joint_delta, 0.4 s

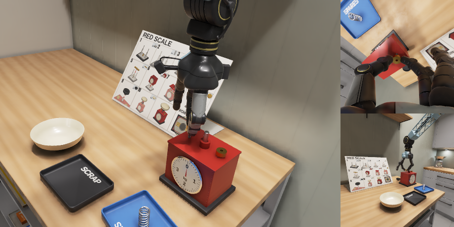R joints 46 38 14 91 -11 52 -50, 643 -427 174, -1 0 -100, 92 38 0, 18, tips 0 -23 175, 30 94 176, 0 18 177, -30 95 176. Torso joints 516. Camera 72 -541 514, 84 25 -49, 34 -94 9

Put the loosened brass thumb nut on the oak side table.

R446468456550536477686485t500511496i500500500m500484493r500500500
